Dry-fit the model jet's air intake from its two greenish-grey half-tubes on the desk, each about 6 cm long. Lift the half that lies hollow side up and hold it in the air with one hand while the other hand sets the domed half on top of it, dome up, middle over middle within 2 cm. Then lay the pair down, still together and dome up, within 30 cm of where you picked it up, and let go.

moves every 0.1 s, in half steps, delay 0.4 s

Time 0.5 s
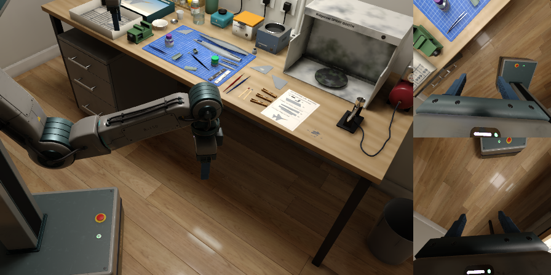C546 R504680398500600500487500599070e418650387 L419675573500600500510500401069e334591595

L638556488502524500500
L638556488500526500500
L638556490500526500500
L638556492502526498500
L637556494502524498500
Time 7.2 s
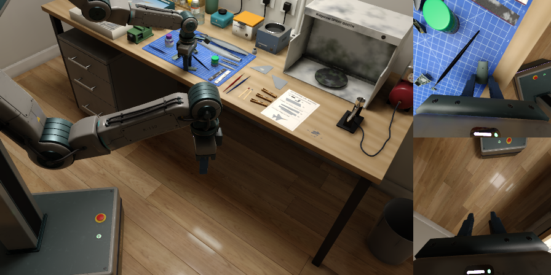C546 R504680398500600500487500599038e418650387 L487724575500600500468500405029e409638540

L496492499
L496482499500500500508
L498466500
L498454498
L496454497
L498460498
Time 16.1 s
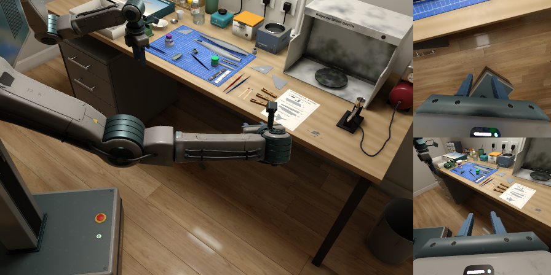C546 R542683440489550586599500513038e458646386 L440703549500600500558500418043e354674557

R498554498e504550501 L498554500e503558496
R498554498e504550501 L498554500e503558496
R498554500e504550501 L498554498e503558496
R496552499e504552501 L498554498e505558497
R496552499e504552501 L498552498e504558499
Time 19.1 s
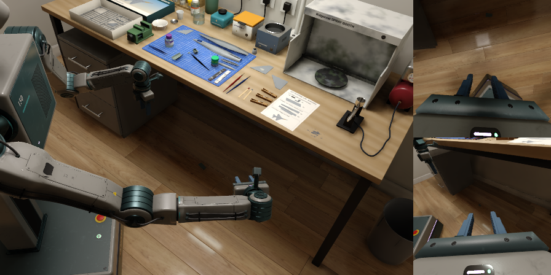C546 R542748440489550586599500513038e458713386 L440768549500600500558500418043e354741557

hold
R498500500
R498502500 L500502498
R498508500e502506500 L500508498e503512496
R498516500e502516500 L500516498e503520496
R498526500e502526500 L498524500e502530498
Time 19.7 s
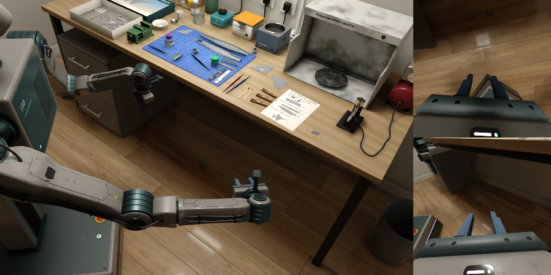C546 R542750440489550586599500513038e458716386 L440771549500600500558500418043e354743558

R498534500e502534500 L498532500e502538498
R498542500e502542500 L498542500e502546498
R498550498e502548500 L498550500e503554496
R498558498e502552500 L500558500e501560494
R498564498e504552501 L500566500e499562492
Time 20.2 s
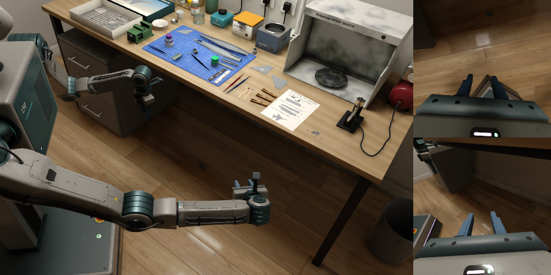C546 R542754440489550586599500513038e458718386 L440774549500600500558500418043e354746557

R498564500e504552501 L498564498e499562492
R498562500e504552501 L498562498e499560494
R498556500e502552500 L498556498e501560496
R498554500e502554500 L500554500e502558498
R498552500e502554500 L500554500e502558498
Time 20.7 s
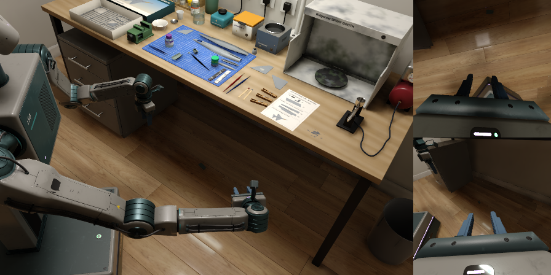C546 R542765440489550586599500513038e458728386 L440785549500600500558500418043e354756557

R498554500e502554500 L500554500e502558498
R498556500e502554500 L498556500e502558498
R498554498e502554500 L498554500e502558498
R498554498e502554500 L498556500e502558498
R498552498e502554500 L500552500e502558498
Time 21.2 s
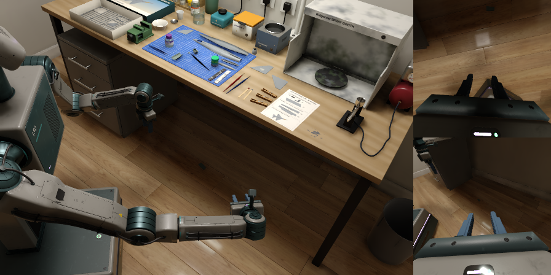C546 R542777440489550586599500513038e458739386 L440797549500600500558500418043e354767557

R498552500e502554500 L500552500e502558498
R498556500e502554500 L500554498e503558496
R498556500e502552500 L498554498e503558496
R498554500e502552500 L498554498e503558496
R498552500e502552500 L498552500e502556498
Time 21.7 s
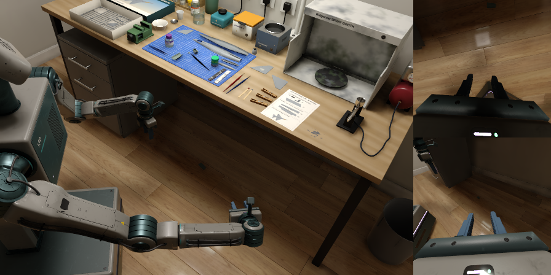C546 R542788440489550586599500513038e458751386 L440808549500600500558500418043e354779557

R498550500e502552500 L500552500e502556498
R498552500e502552500 L500552500e502556498
R498552498e502552500 L500552500e502556498
R498552498e502552500 L498552500e502556498
R498550498e502552500 L498550500e502556500
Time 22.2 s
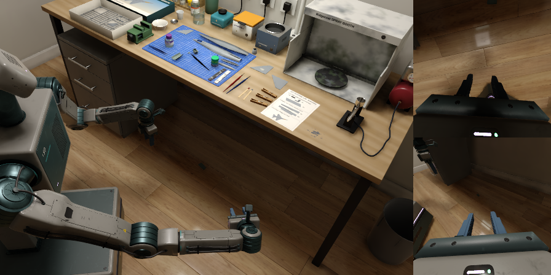C546 R542799440489550586599500513038e458762386 L440819549500600500558500418043e354790556

R498550500e502552500 L498550500e502556500
R500552500e502552500 L500554500e502556498
R500552500e502552500 L500554500e502558498
R500554500e502554500 L500554500e502558498
R498554500e502554500 L500554500e502560498
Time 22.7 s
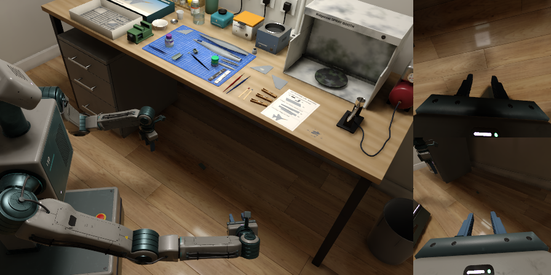C546 R542810440489550586599500513038e458773386 L440830549500600500558500418043e354801557

R498552500e502556500 L498552500e502558498
R498556500e502554500 L498556500e500558498
R498554500e502554500 L498554500e500558498
R498554500e502554500 L500554500e502558498
R498552500e502554500 L500552498e502558498
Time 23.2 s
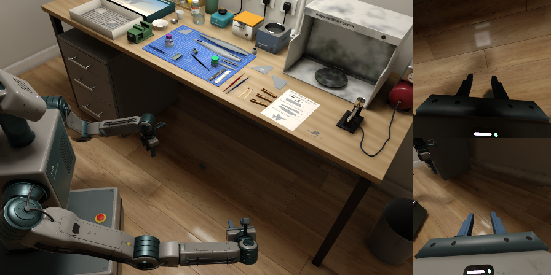C546 R542821440489550586599500513038e458784386 L440841549500600500558500418043e354812557

R498552500e502554500 L500552498e502558498
R500552500e502554500 L500552500e502558498
R500554500e502554500 L500554500e502558498
R500554500e502554500 L500554500e502558498
R498554498e502554500 L498554500e500558498
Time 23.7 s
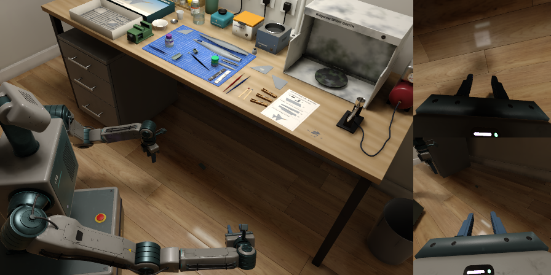C546 R542832440489550586599500513038e458795386 L440853549500600500558500418043e354823557

R498550498e500554500 L498550500e502556500
R498544498e500556500 L498544500e504554503
R498536500e500550500 L500534500e505548505
R500526500e500538500 L500526500e506536503
R500516500e502522500 L500516500e504524501
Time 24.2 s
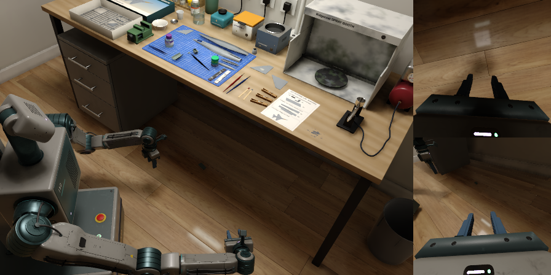C546 R542844440489550586599500513038e458806386 L440864549500600500558500418043e354834557

R500508500
L500504500
hold
hold
hold
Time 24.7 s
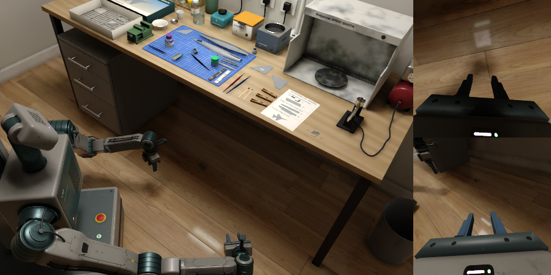C546 R542850440489550586599500513038e458815386 L440870549500600500558500418043e354843558

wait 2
R498506500e500508500 L500506500e500510498
R498522500e500524500 L500522500e500526498
R498542500e502540500 L498540500e500542498
R500558500e502548500 L498558500e499556494
R500564500e502552500 L500564500e497560493
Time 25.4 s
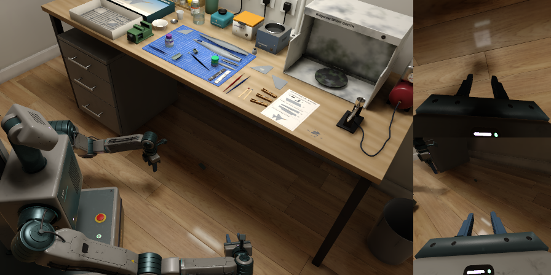C546 R542851440489550586599500513038e458816386 L440871549500600500558500418043e354843557

R500560500e502554500 L500562500e499560494
R498556500e502554500 L500556500e501558496
R498552500e502554500 L500552500e500556498
R498552500e502552500 L500552500e500556498
R500552500e502552500 L500552500e500556498
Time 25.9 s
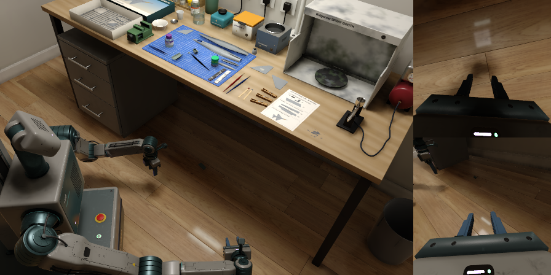C546 R542860440489550586599500513038e458823386 L440880549500600500558500418043e354851557

R500544500e500554500 L500544500e504554503
R500528500e500546500 L500530500e505542505
L500512500
hold
hold
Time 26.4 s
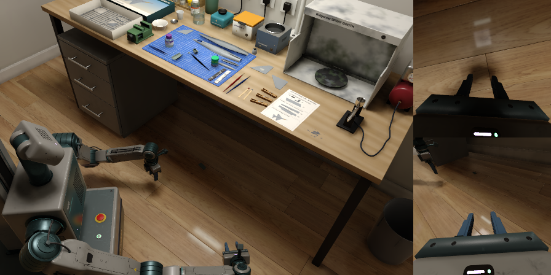C546 R542871440489550586599500513038e458834386 L440892549500600500558500418043e354862557

hold
L513498506500492500500
L530498516500480500500
L559494531500462500500
L585494546500444500500
L607492558500430500500
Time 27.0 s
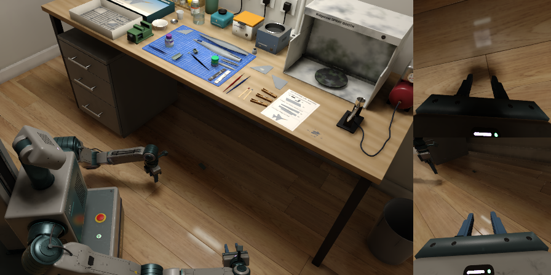C546 R542874440489550586599500513038e458840386 L440894549500600500558500418043e354867558

L618494564500422500500
L622494565500420498500
L622496565502420498500
L622498565502420498500
L620500565502420500500
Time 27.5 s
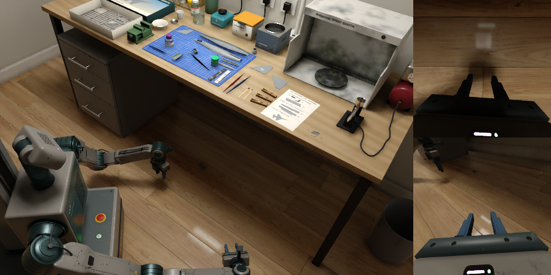C546 R542874440489550586599500513038e458840386 L451894555499600500577500436043e366868556

L619502562502422500500
L617504562502424498500
L613506561502426498500
L611508561502426498500
L609510558502428498500
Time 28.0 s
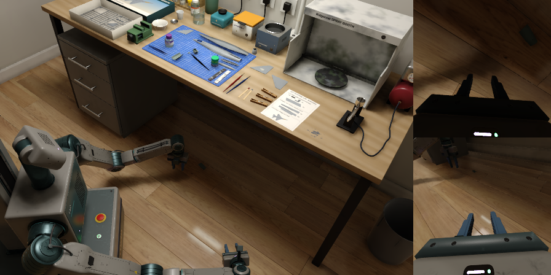C546 R542874440489550586599500513038e458840386 L475894568499600499599501486043e390864553

L604510555502432498500
L585508546502444498500
L565504534502458498500
L539502519502474498500
hold
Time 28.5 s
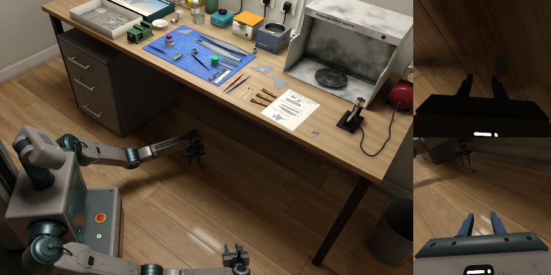C546 R542874440489550586599500513038e458840386 L498896581499600499593501537043e414852550

hold
L502496502
hold
hold
hold
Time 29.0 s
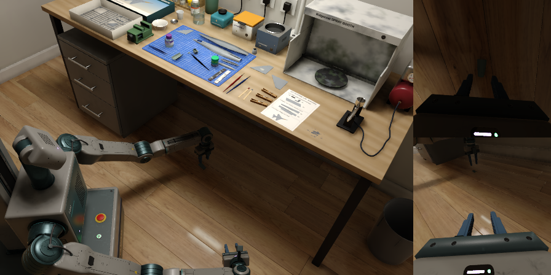C546 R542874440489550586599500513038e458840386 L510898587499600500579501561043e429838549

hold
hold
L500496502
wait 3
L501506494500500500493
L504516487
L506530479
L509538475500498500500
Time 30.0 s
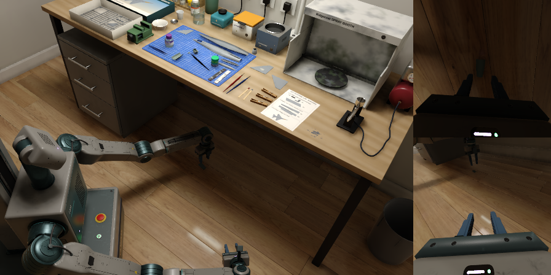C546 R542874440489550586599500513038e458840386 L510897588500600500579500562043e429838549

L508540479
L505534485
L501520492
L501508496
hold
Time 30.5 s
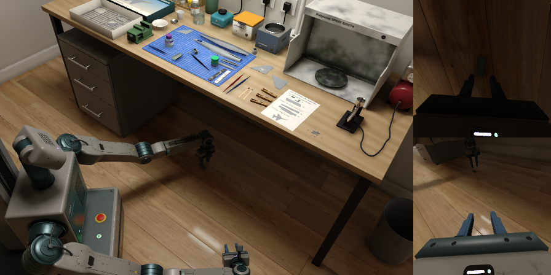C546 R542874440489550586599500513038e458840386 L511903585500600500578500562036e430838547

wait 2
L500506498
L500516498
L500526498
L500530498500500498500
L500526498
